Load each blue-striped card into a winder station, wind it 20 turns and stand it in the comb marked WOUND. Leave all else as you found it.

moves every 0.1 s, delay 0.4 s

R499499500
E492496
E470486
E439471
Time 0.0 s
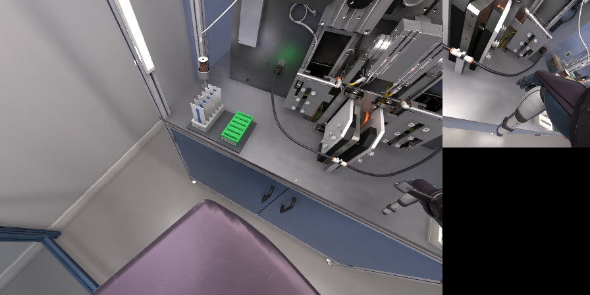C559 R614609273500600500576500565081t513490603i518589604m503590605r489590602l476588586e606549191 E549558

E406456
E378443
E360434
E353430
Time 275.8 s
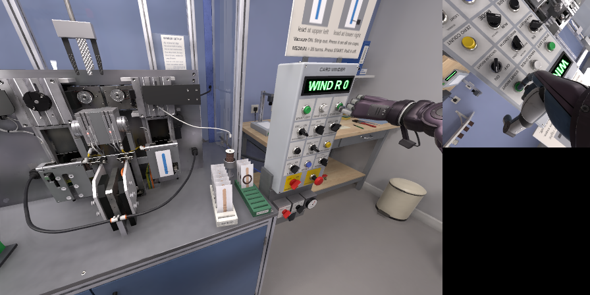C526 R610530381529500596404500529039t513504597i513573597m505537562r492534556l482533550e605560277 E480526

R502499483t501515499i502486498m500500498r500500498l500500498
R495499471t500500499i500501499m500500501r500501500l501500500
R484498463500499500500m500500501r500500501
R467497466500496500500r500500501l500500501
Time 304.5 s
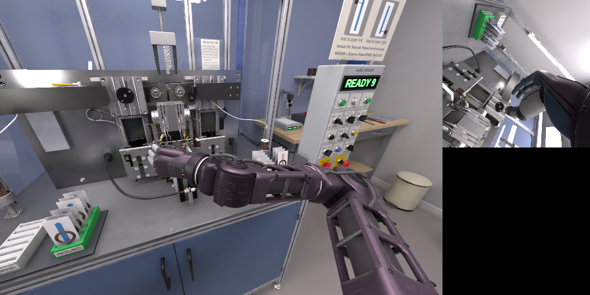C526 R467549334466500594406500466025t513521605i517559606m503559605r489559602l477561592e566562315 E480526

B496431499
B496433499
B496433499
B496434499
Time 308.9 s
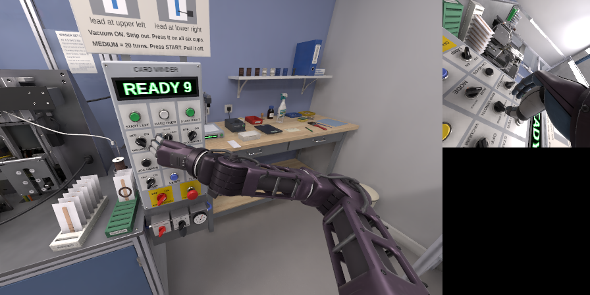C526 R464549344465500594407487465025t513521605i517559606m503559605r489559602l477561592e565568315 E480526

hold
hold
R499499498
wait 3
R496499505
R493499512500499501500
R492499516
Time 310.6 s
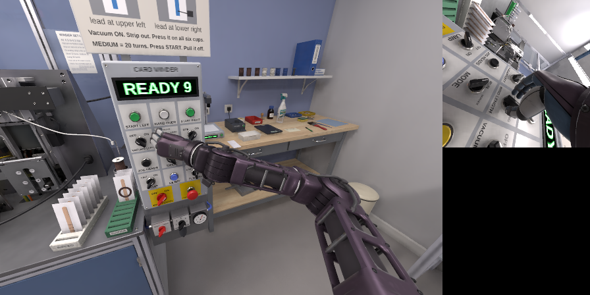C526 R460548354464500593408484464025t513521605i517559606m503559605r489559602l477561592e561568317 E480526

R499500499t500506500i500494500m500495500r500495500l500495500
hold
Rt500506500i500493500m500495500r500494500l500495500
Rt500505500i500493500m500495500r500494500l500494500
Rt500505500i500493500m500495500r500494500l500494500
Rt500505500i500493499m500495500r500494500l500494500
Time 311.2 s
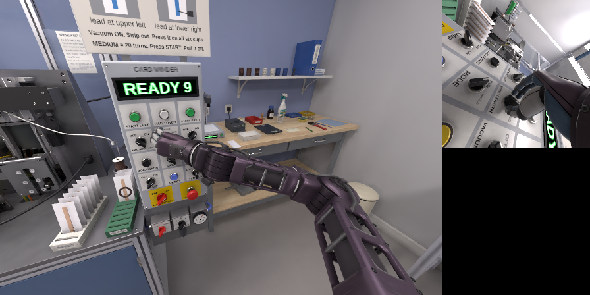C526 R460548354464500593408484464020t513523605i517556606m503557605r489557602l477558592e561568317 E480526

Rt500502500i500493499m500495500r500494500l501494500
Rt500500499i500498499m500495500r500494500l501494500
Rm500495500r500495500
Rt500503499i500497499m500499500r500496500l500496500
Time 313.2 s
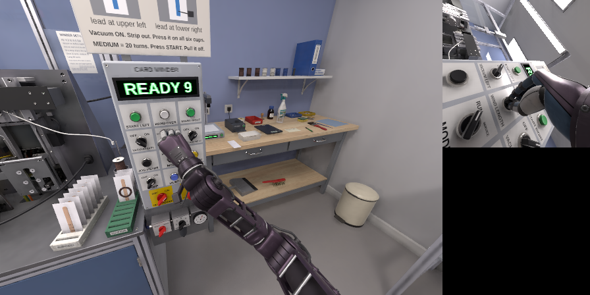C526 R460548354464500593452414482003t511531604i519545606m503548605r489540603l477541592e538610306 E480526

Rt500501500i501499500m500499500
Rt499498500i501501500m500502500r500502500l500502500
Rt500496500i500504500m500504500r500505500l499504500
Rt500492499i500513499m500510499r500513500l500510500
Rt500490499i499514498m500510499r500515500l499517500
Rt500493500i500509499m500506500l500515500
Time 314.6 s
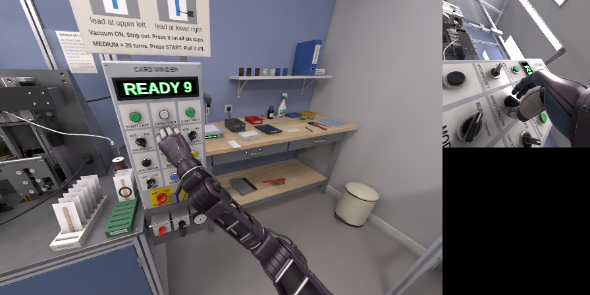C526 R460548354464500593453414482026t513520604i518559605m503559605r489559603l476560592e537611305 E480526

R502499489
hold
hold
hold
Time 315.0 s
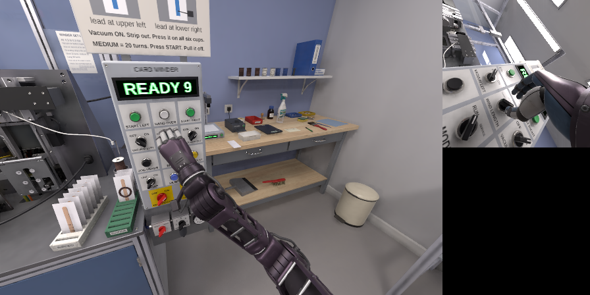C526 R463548347464500593453414482026t513520604i518559605m503559605r489559603l476560592e539613304 E480526

hold
R509500502501500496500
R520500506503500492500
R532499510505500488500
R536499511506500486500
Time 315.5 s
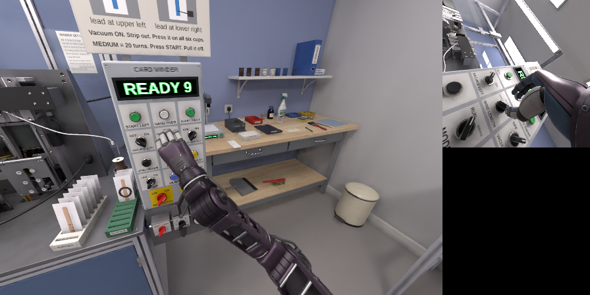C526 R463548345464500593453414482026t513520604i518559605m503559605r489559603l476560592e540613304 E480526

R532500510505500487500
R524499507503500490500
R512499503
R504499501501500498500
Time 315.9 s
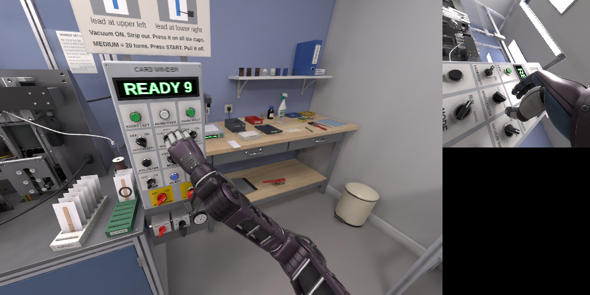C526 R472548348465500594443421478026t513520604i518559605m503559605r489559603l476560592e558605306 E480526

hold
R499500499
hold
hold
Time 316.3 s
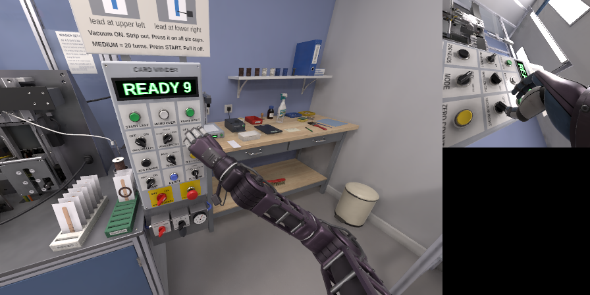C526 R481548351464500593434429475026t513520604i518559605m503559605r489559603l476560592e568599305 E480526

hold
R496500506
R493500513
R492500517
R492499516
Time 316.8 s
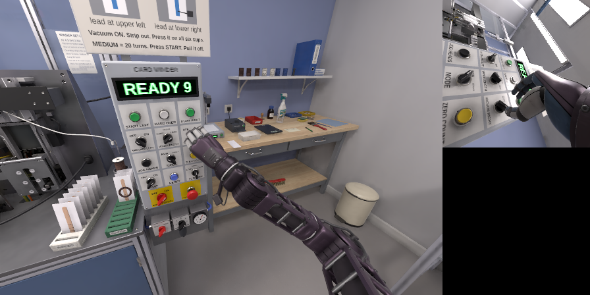C526 R481548351464500593434429475026t513520604i518559605m503559605r489559603l476560592e568599305 E480526

R493500514
R494499512
hold
hold
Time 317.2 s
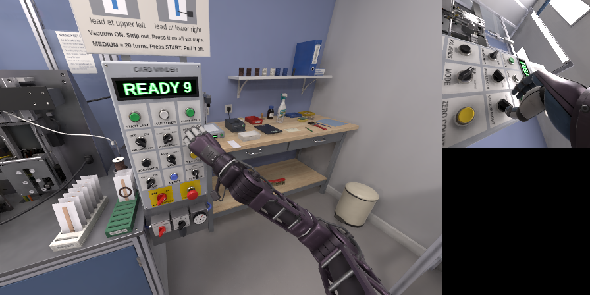C526 R479548356465500593434429475026t513520604i518559605m503559605r489559603l476560592e565598307 E480526

R499500499
hold
hold
hold
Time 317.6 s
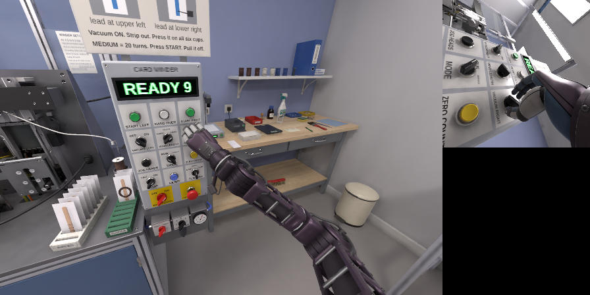C526 R477548361464500593434429475026t513520604i518559605m503559605r489559603l476560592e563598308 E480526

Rt500504500i500494500m500495500r500494500l500495500
hold
Rt500504501i500494500m500494500r500494500l501494500
Rt500503501i500494500m500494500r500494499l501494500
Rt500504500i500494500m500494500r500494500l500494500
Rt500506500i500494500m500494500r500494500l500494500
Rt500506500i500494500m500494500r500495500l500494500
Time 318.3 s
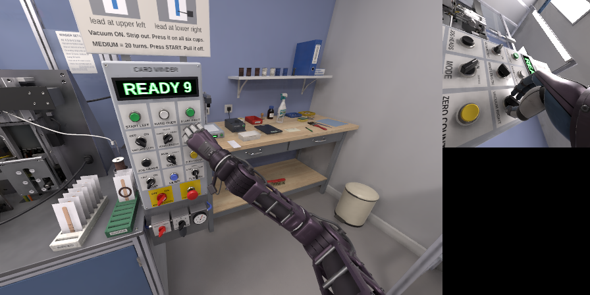C526 R477548361464500593434429475018t513523604i518554606m503554605r489554603l476556592e563598308 E480526

Rt500506500i500494500m500494500r500495500l500494500
R500500499500500498500t500504499i499496499m500498499r500494500l500494500
R499500500503500490500t501511496i499494497m501497498
R499500500508500480500t502518493i499491496m501495497
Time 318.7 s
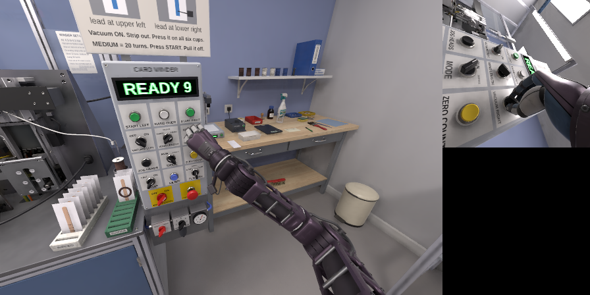C526 R477548361464500593434429475007t513528605i518548606m503548606r489547603l477549592e563598308 E480526

R499500500511500471500t502520492i499490495m501495497
R499500499512500466500i499490495m500497498
R500500499513500464500t500519492i499490495
R500500500513500464500i500490495m500499500
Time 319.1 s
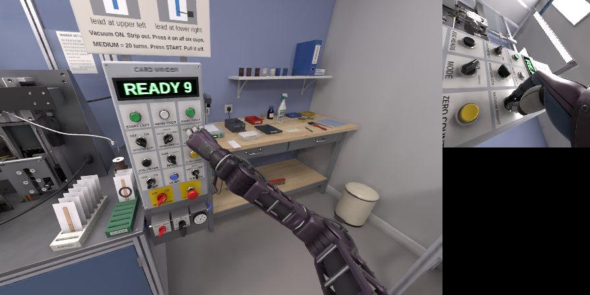C526 R477548361464500593428436473004t513529605i518545606m503545606r489541603l477542592e567591309 E480526

R500500500513500464500
R500499500513500464500
R499499499513500464500t498517493i500487494m500499499
R500499499513500464500
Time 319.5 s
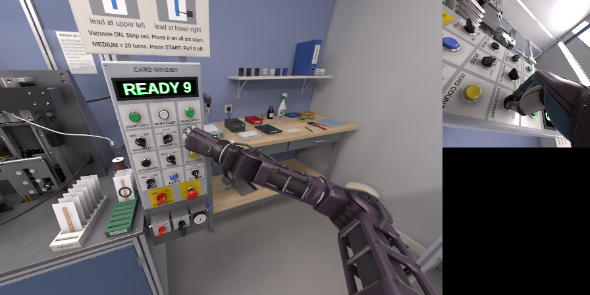C526 R476548360465500594410473466002t515529605i517545606m503543604r489540602l477542592e574571310 E480526

R500499499513500463500e485446488
R500499499513500464500
R500499499511500468500
R499499499509500475500
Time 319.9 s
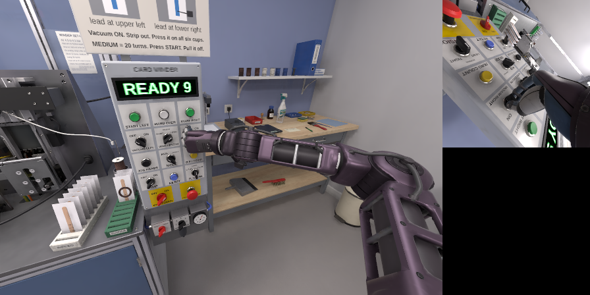C526 R477548361465500594411531466003t515531604i518547606m503545605r489540602l477542592e574541306 E480526

R499499498506500485500
R499499498t499516494m500495498
hold
hold
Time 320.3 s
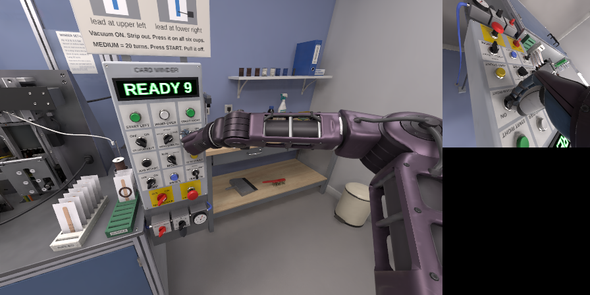C526 R477549361464500593435572475003t514531604i519547606m503546605r489540602l477542592e568526303 E480526

Rt499508497i498493498m500498499
Rt500500499i500500501m501500500
Rt500498500i500502500m500502500r500502500l500502500
Rt500496500i501504499m500504500r500505500l499504500
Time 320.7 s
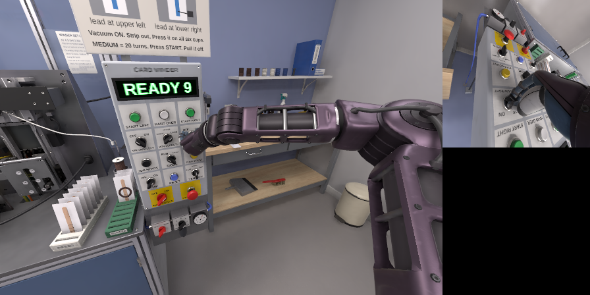C526 R477549361464500593442578478003t514531604i519547606m503546605r489540602l477542592e566525303 E480526

Rt500490500i500511498m500510499r499518501l500511500
Rt499490500i499512498m500511500r499519501l500515500
Rt499494500i499507499m500507500r501512500
Ri499502500r501504499
R501500494i499499501l500504500
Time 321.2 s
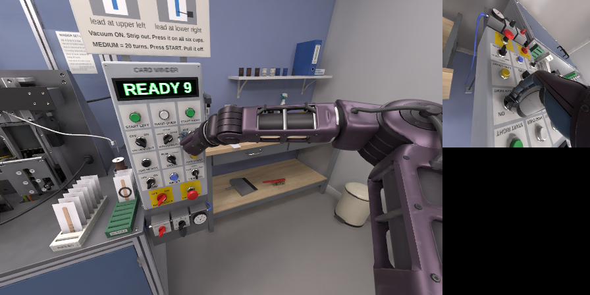C526 R477549361464500593442578478010t514528604i519551606m503550605r489543602l476545592e566525303 E480526

R505500485
R507499479
R507499477
R505499482e509497492
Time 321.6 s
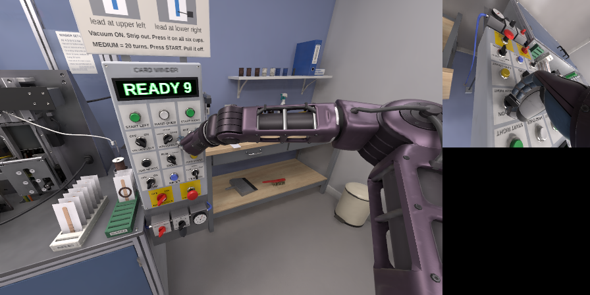C526 R477549360464500593442578478026t513520604i518560605m503558605r489559602l476559592e567525302 E480526

R502499491
R500500497
hold
hold
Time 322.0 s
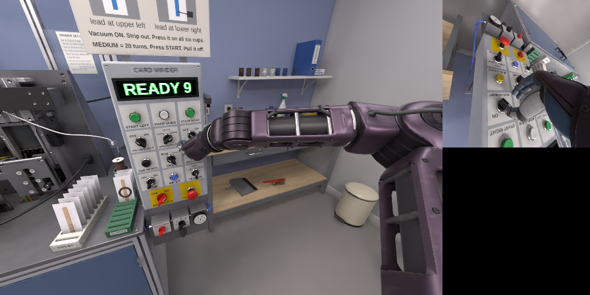C526 R480548352464500593442578478026t513520604i518559606m503558605r489559602l476560592e571525300 E480526

hold
R502499490t500494500i500506500m500507500r500506500l500507500
R505499482t500483500i500517500m500517500r501513500l500515499
R507499478m500516500r501513500l501513499
R506499481t500489500r500511500
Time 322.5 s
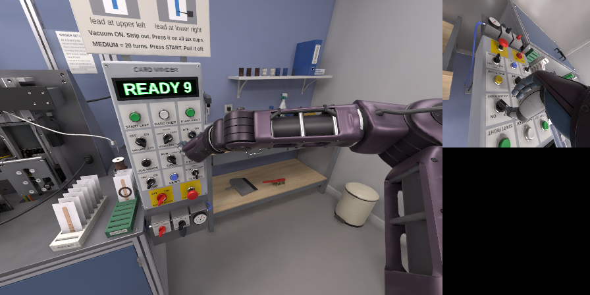C526 R481548352464500593442578478026t513520604i518559606m503558605r489559602l476560592e571524299 E480526

R504500488l501502500
hold
Rl500501500
Rl500502499
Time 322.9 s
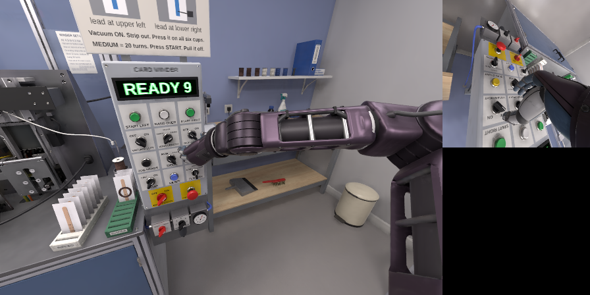C526 R483548346464500593442578478056t513506604i518574606m503574605r490571603l477574592e575525297 E480526

hold
hold
hold
hold
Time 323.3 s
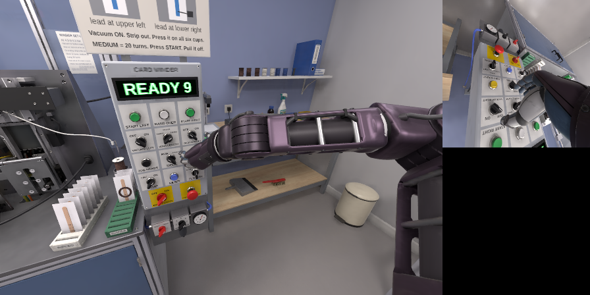C526 R484548344464500593442578478060t513503604i518576606m503576605r489575603l477576591e576525297 E480526

Rl499503499
hold
hold
hold
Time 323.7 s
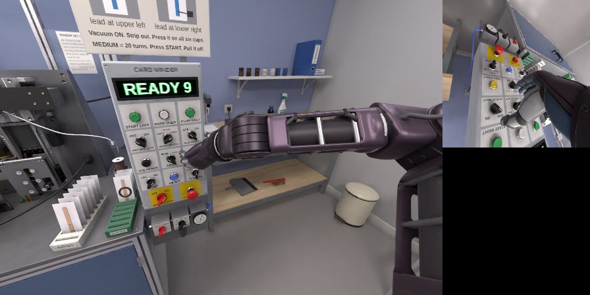C526 R484548344464500593442578478060t513503604i518576606m503576605r489575603l478575592e576525297 E480526

hold
hold
hold
hold
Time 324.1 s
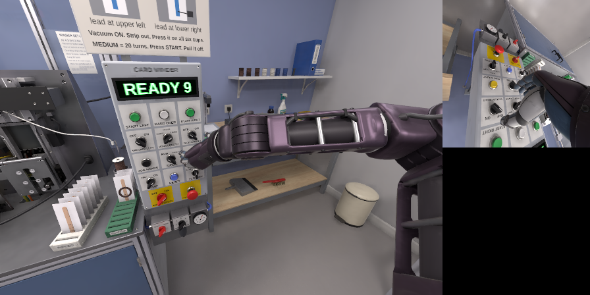C526 R484548344464500593442578478060t513503604i518576606m503576605r489575603l477576591e576525297 E480526

done
